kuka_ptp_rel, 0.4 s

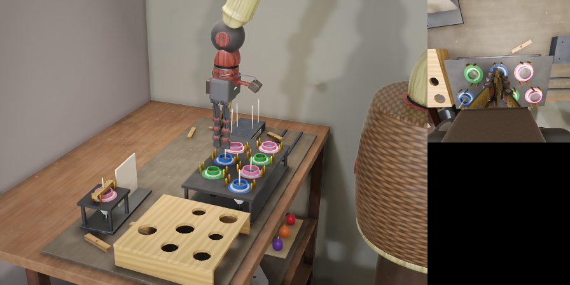R joints -3 19 45 92 0 22 2, 544 25 137, 4 0 -100, 0 -100 0, 1. Torso joints 419. Base. Camera 89 1158 687, 36 -84 -41, -92 -39 0

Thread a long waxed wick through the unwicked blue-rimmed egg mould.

PTP_REL {A1 0.06, A2 1.06, A3 0.33, A4 -0.61, A5 0.01, A6 -0.77, A7 -0.07}
GRIP(0.0)
